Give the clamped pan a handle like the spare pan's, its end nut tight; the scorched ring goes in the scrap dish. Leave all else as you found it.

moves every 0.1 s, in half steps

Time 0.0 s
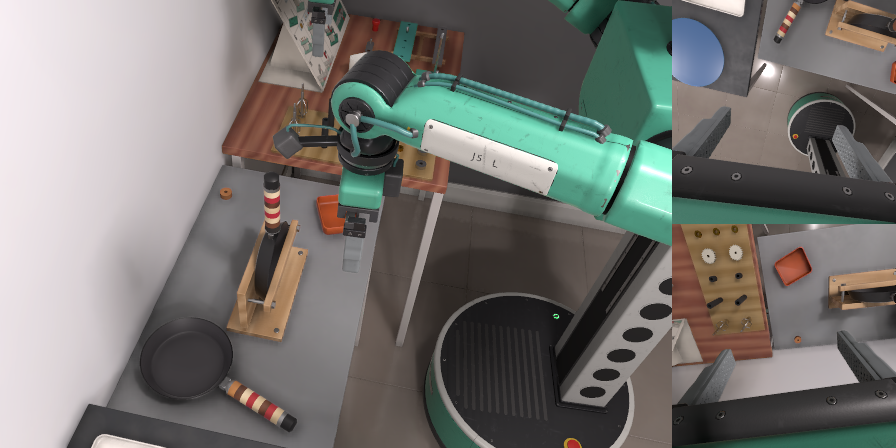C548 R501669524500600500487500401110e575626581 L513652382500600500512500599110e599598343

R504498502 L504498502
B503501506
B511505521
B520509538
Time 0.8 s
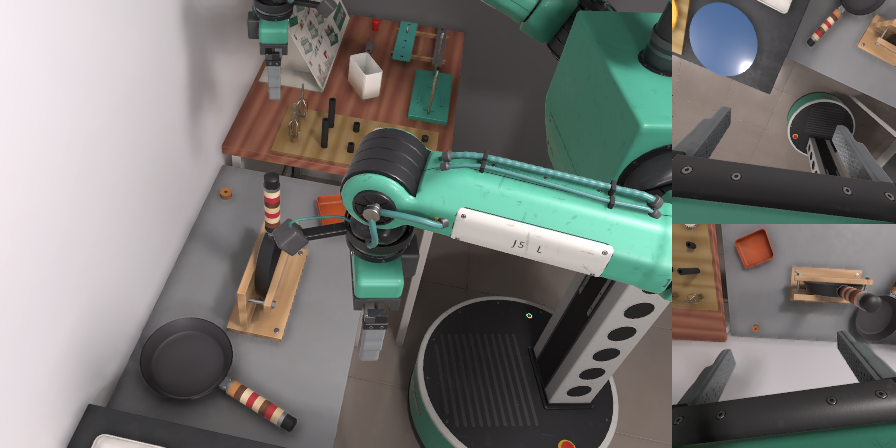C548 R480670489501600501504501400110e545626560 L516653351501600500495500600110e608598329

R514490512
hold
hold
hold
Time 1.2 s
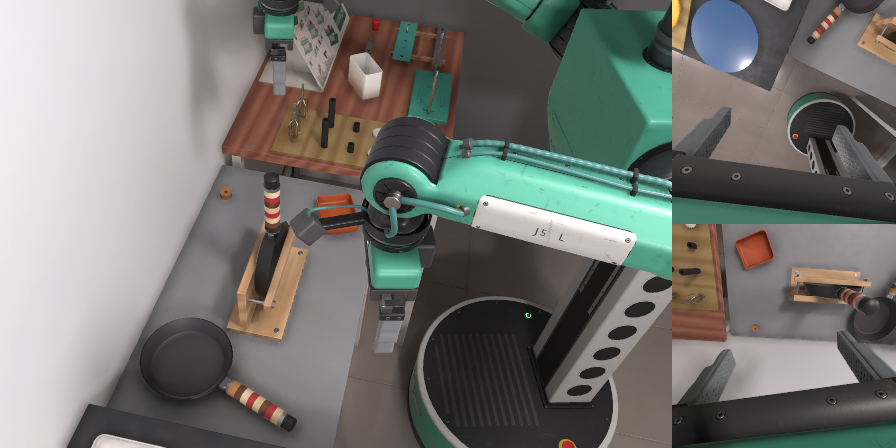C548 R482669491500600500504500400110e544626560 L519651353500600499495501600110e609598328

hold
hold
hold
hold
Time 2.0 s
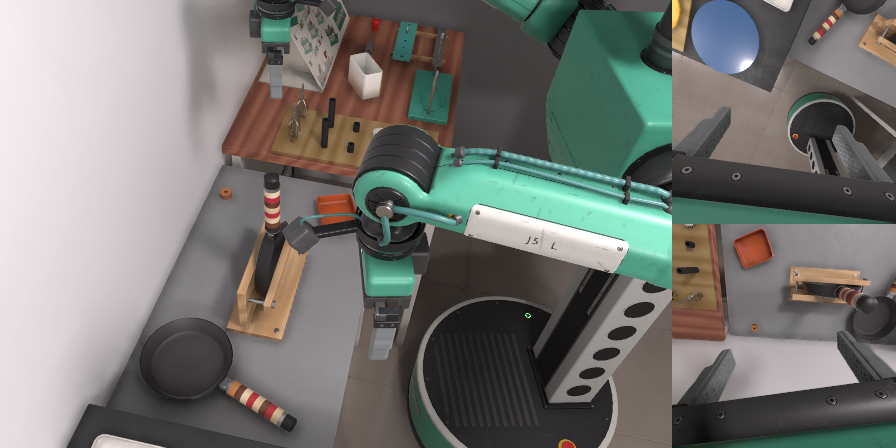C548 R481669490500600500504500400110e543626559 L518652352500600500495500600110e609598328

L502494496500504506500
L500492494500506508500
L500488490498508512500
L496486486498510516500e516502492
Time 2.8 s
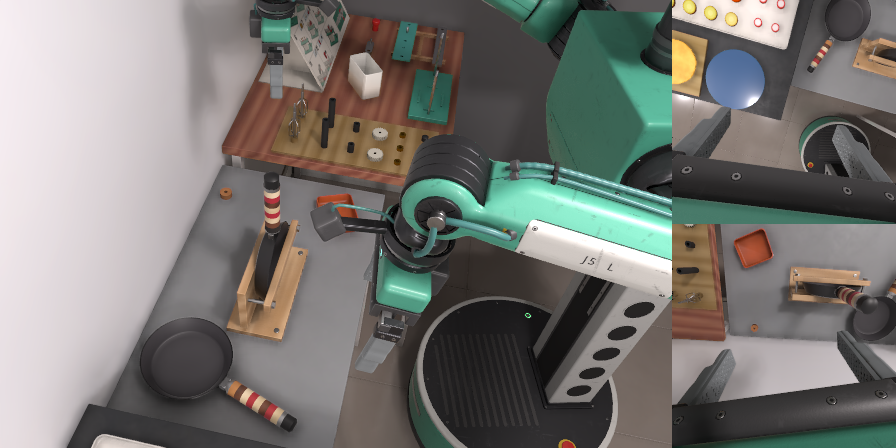C548 R481669490500600500504500400110e543626559 L516647344476597499512504599110e618602323

L492470476492522530500e534520478
L492468478490524532500e536524476
L492464478488526536500e538530476
L490458480486530538500e540534476
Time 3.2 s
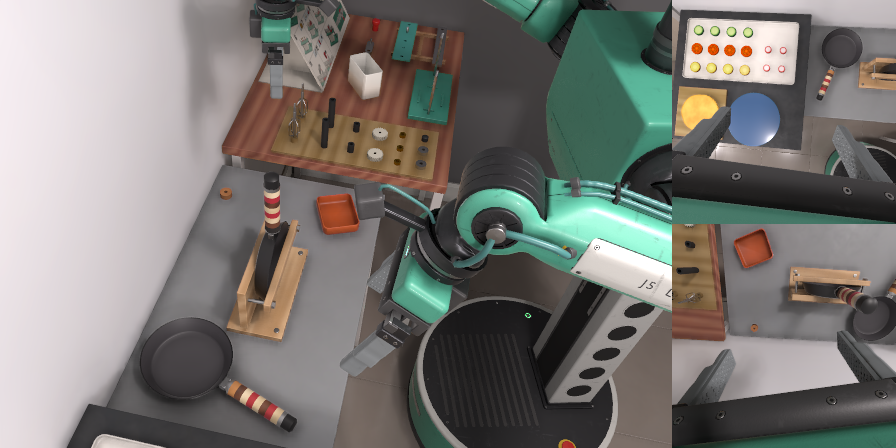C548 R481669490500600500504500400110e543626559 L513640339452588499529517594110e628607317

L490452482484532542500e540540474
L492446486480532546500e540544474
L494440492476532548500e538550474
L496434496472532550500e532558474
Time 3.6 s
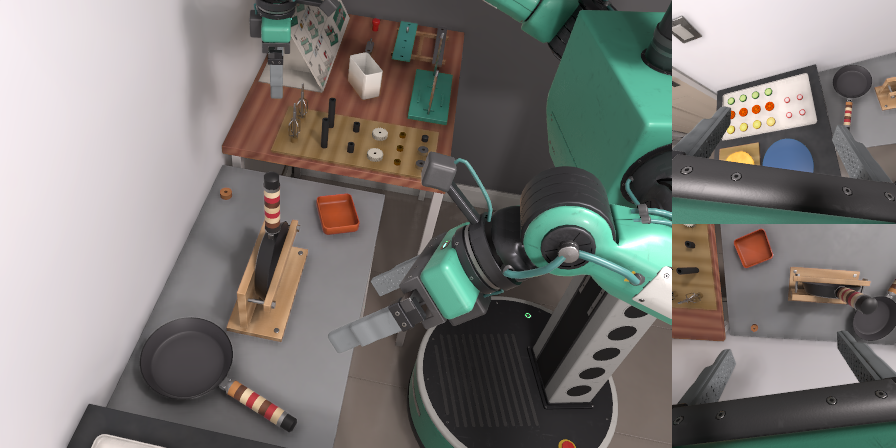C548 R481669490500600500504500400110e543626559 L511628336425566502541544580110e637618311

L496428502470530556500e528566474
L492428504468524562500e522570476
L488436508472516562500e512566480
L490444518478514560500e504562484
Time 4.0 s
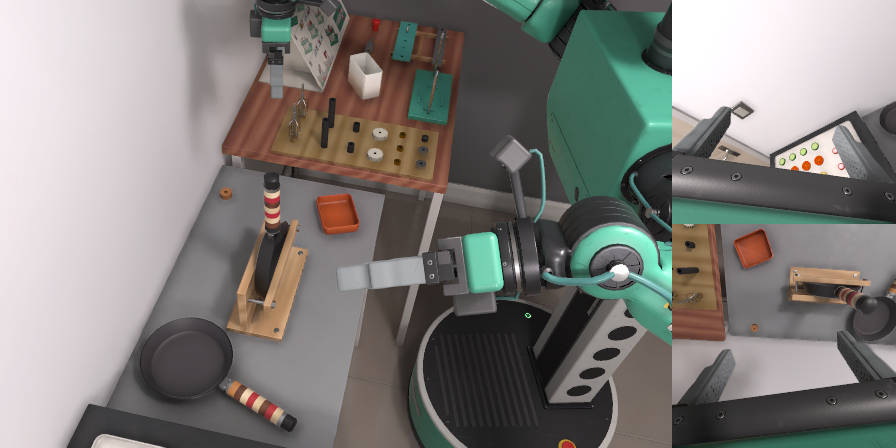C548 R481669490500600500504500400110e543626559 L508614336404527506525575561110e642633306

L498448534480516558500e500562486
L510446554480520560500e494566488
L522446570476524560500e488566490
L526460568468522556500e486562492
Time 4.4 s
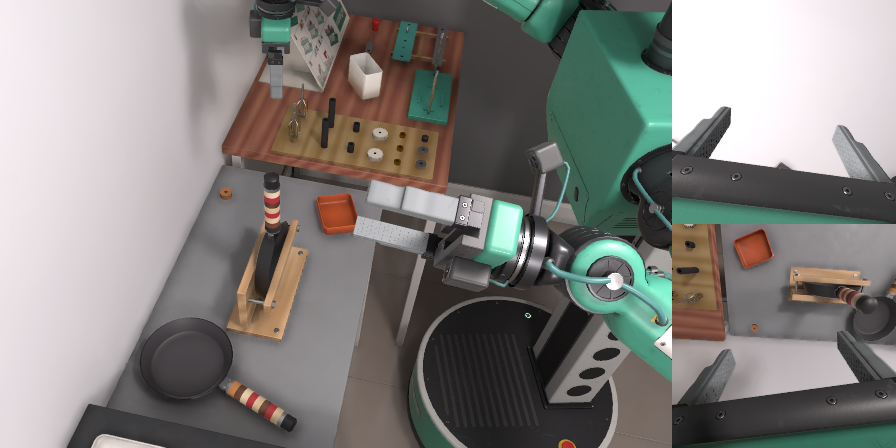C548 R481669490500600500504500400110e543626559 L510603348403485520496590544110e641648303

L516486546454512552500
L500512518442498546500
L490530508434488542500
L488538514430486540500
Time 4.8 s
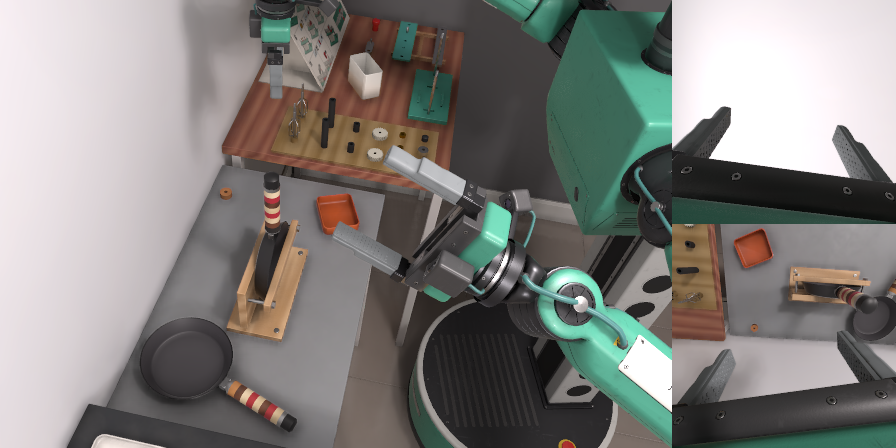C548 R481669490500600500504500400110e543626559 L509606353411466531464593500110e636662302

L490546524428486540500
L490552536426486543500
L490560548428488540500
L490566556426488541500
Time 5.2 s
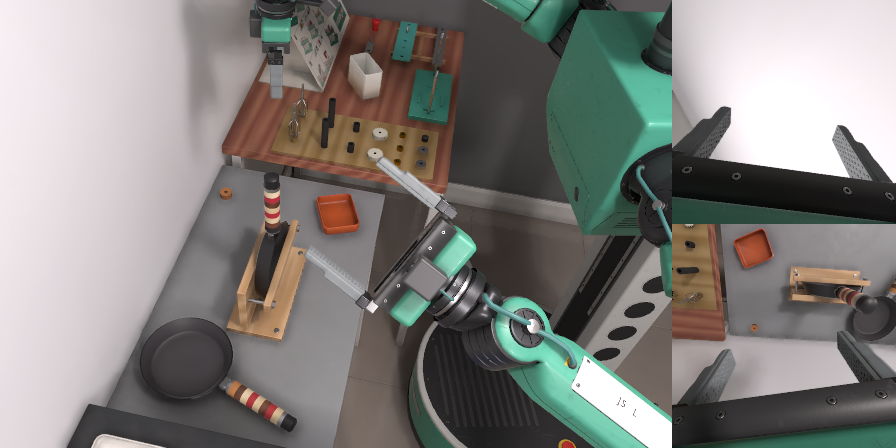C548 R481669490500600500504500400110e543626559 L506619362419460544441564450110e630675304

L490572566424490541500
L491578574424492543500e460562520
L491584578426494543500e458566524
L491592582424494543500e458560526
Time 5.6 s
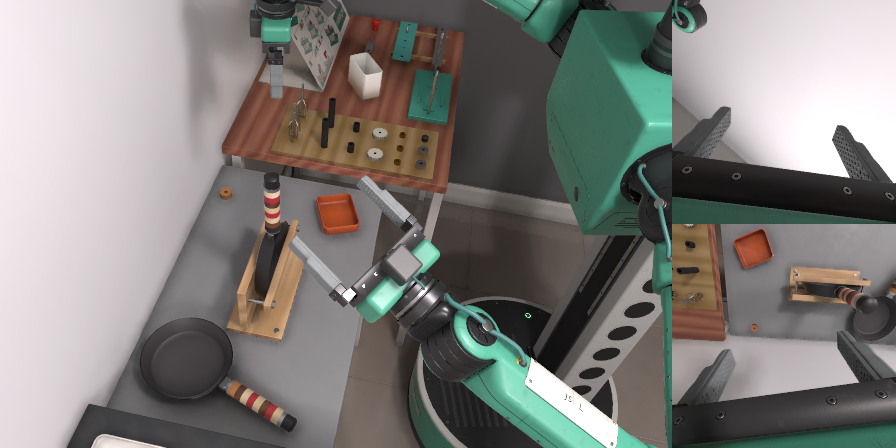C548 R481669490500600500504500400110e543626559 L503637378429466561434505425110e622689308

L493594586424496543500e460552526
L493598590426500543500e458550530
L493600590426502543500e456548532
L495600588428502542500e458544532
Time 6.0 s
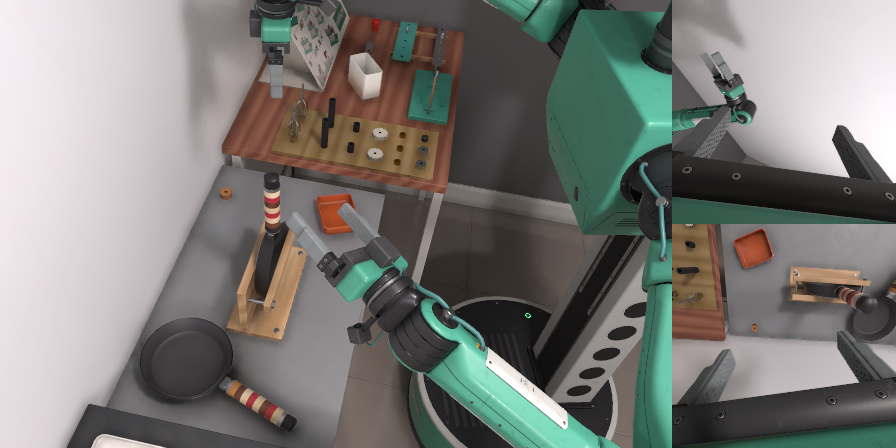C548 R481669490500600500504500400110e543626559 L501660397437483576443444440110e614700315

L495602584428504542500e460542534
L495602580430508542500e458540536
L497600578430510542500e458538538
L497596574432510542500e460536538
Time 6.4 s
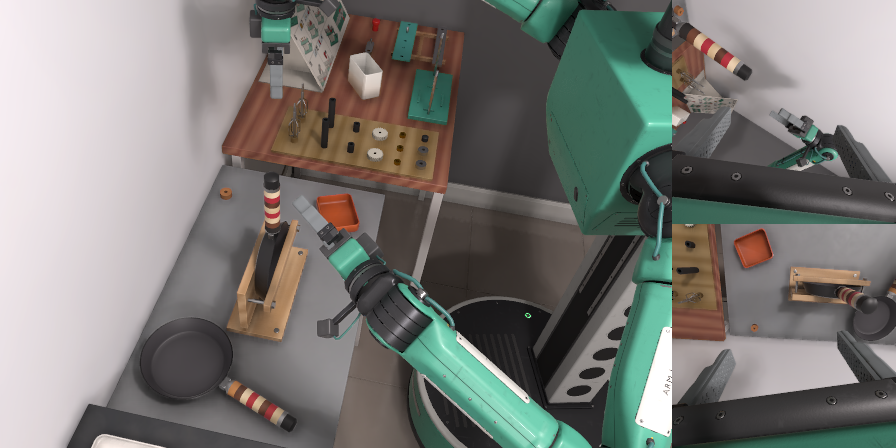C548 R481669490500600500504500400110e543626559 L499682415444506583466407484110e606709322

L494590570436510542500e460532540
L494586564438512540500e462530540
L494580558438512538500e462526540
L494574552440512536500e464524540
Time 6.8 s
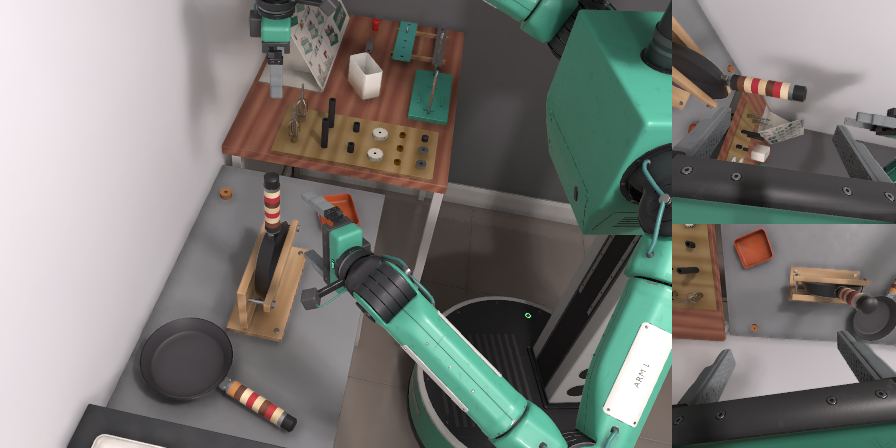C548 R481669490500600500504500400110e543626559 L497701428446528580497405531110e598716330

L492566546444512536500e466522538
L492560542448514534500e468520538
L492554540448514532500e468520538
L490546534452512530500e470516538
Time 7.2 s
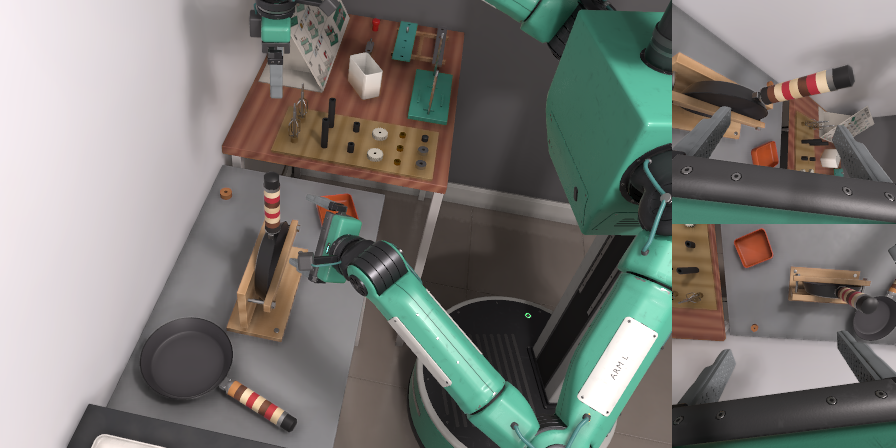C548 R481669490500600500504500400110e543626559 L495715437445544571524428564110e592720339

L490538530456510528500e474514536
L492532528456510528500e476512534
L492528526460510526500e476512532
L492522522464510524500e478510530
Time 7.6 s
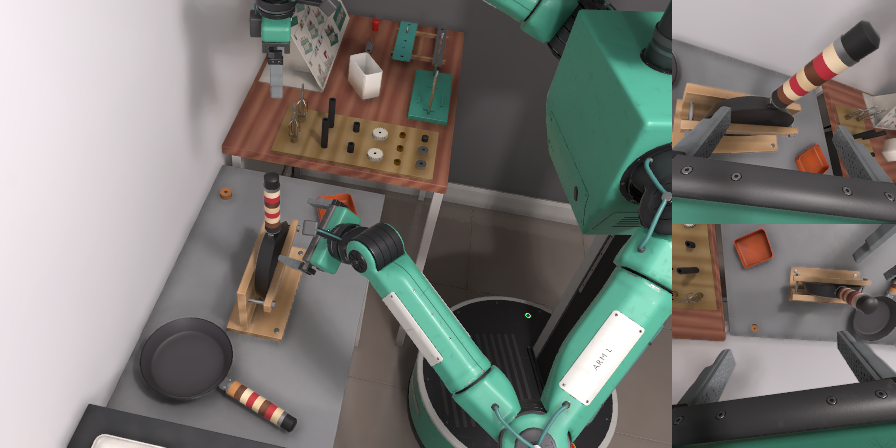C548 R481669490500600500504500400110e543626559 L492722443440553560542458580110e587723346

L492516518466508522500e480508528
L494512518470506518500e482506526
L494510516474506516500e484506524
L494508514476506516500e486504522
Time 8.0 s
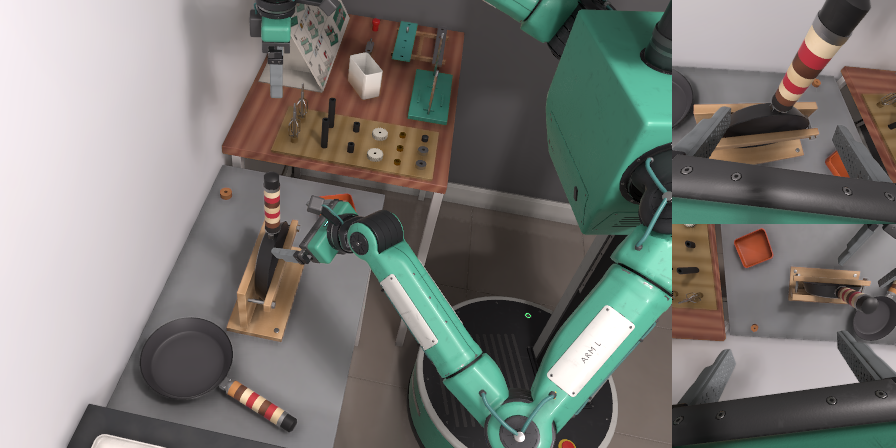C548 R481669490500600500504500400110e543626559 L490725447435557551551483584110e583725351

L494504510480504514500e488504518
L498502508484504510500e490502516
L498500508486502508500e490502514
L498498506490502506500e492502510
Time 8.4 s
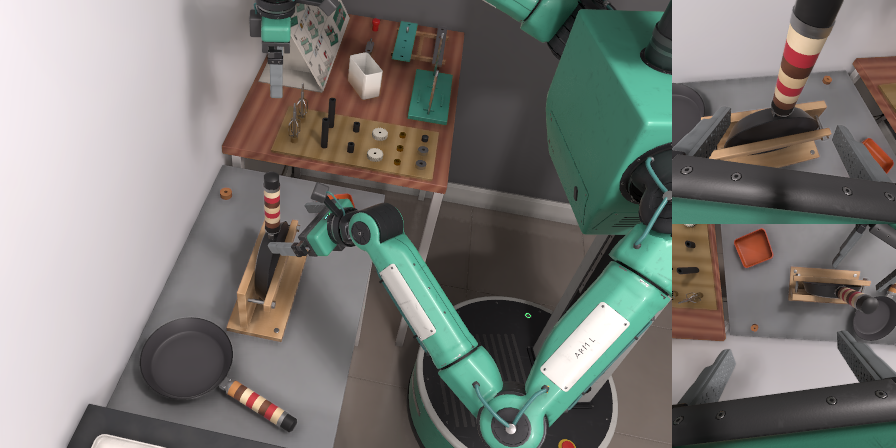C548 R481669490500600500504500400110e543626559 L489726448432557546554497584110e581725354

L500500504494502504500
hold
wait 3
L504498500
L504496500
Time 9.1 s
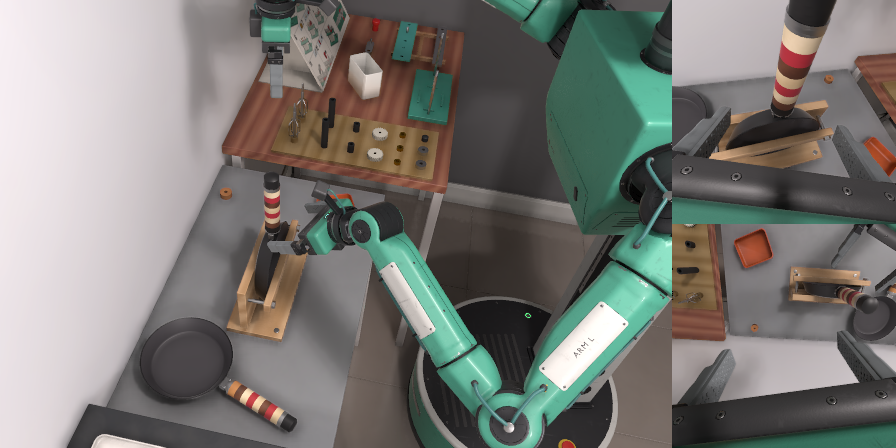C548 R481669490500600500504500400110e543626559 L489726449432557545555499584110e581726355

L504496500
hold
hold
R502500496500518500460 L502498500498500500460
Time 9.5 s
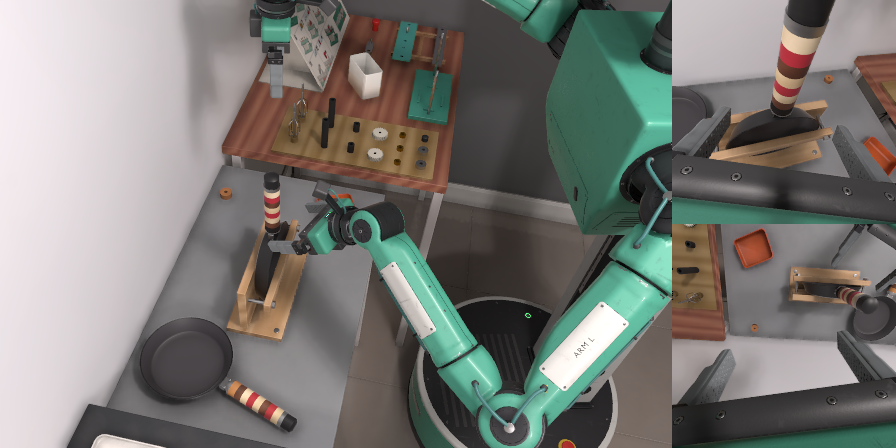C548 R481669490500600500503500400106e543626559 L489726449432558545555499584108e581726355

R502502490500540500460 L502498500498500500460
R504504484500566500460 L502498500500500502460
R504506478500586500476 L502498500500500500480
R502506476500594502500e496490476 L502498500500500500500
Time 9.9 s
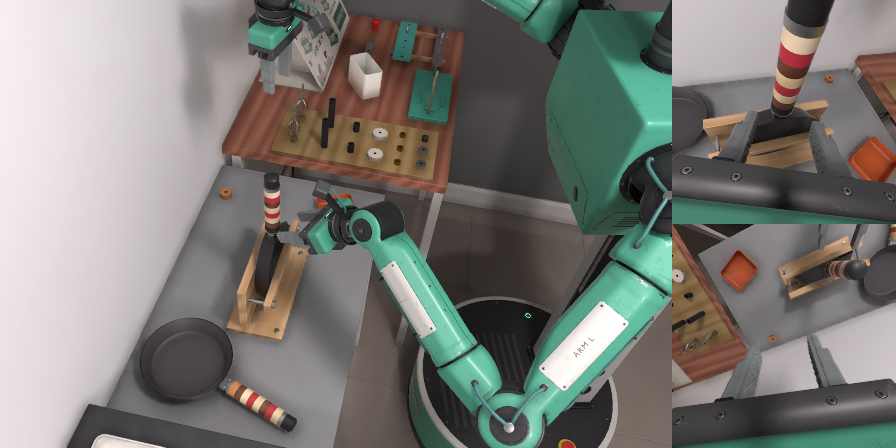C548 R481671486501600500451500413050e543625556 L489726448432558545555500584056e581725355

R502508476500596502500e498486476
R504508476500596500500
R502506476498596500500
R502506476498596500500
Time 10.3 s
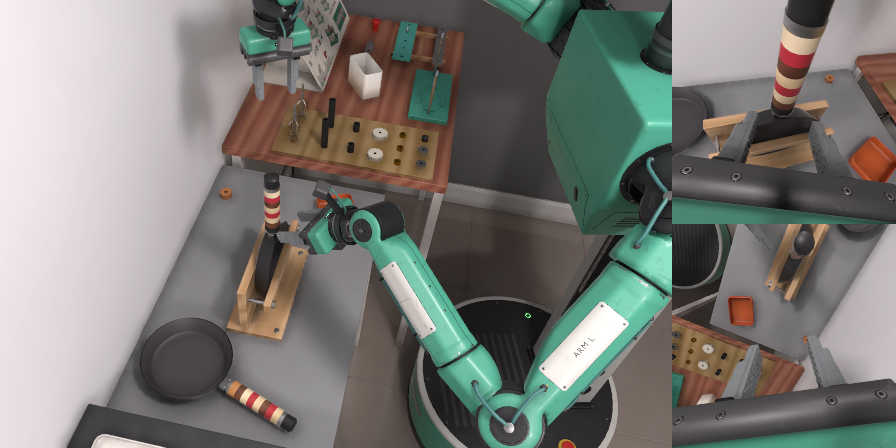C548 R481673481500600500405500468050e542622552 L489726448431557545555500584056e581725355

R502508478500596500500
R502508478500598500500e498488472
R502508476500598502500e500486472
R504506476500596502500e498488470
